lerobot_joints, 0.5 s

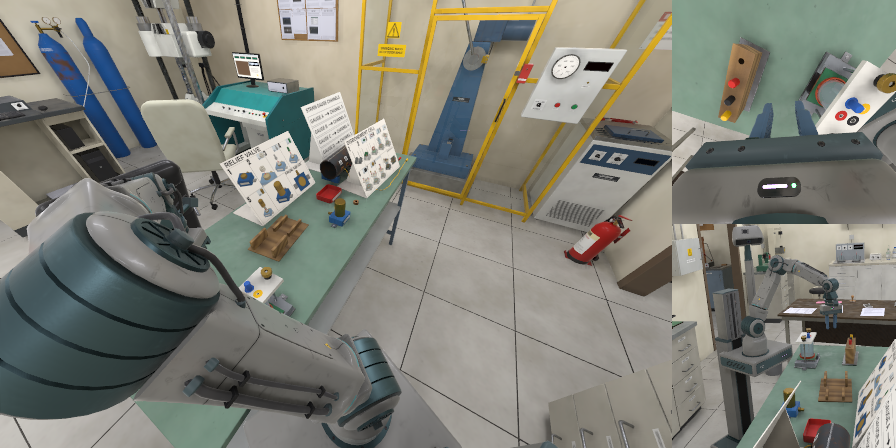R joints 104 -28 112 103 27 68 35, 480 182 1070, 0 -2 -100, -58 -81 1, 31. Torso joints 510. Base. Camera -8 102 1528, 61 -44 -66, -59 -81 0
{"j1.pos": 104.4, "j2.pos": -27.5, "j3.pos": 111.7, "j4.pos": 103.0, "j5.pos": 26.5, "j6.pos": 68.3, "j7.pos": 34.8, "grip.pos": 29, "t1.pos": 509.5, "forward.pos": 0.0, "left.pos": 0.0, "turn_left.pos": 0.0}

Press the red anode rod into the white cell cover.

{"j1.pos": 115.7, "j2.pos": -42.1, "j3.pos": 120.3, "j4.pos": 86.3, "j5.pos": 36.5, "j6.pos": 72.7, "j7.pos": 35.7, "grip.pos": 29, "t1.pos": 509.5, "forward.pos": 0.0, "left.pos": 0.0, "turn_left.pos": 0.0}
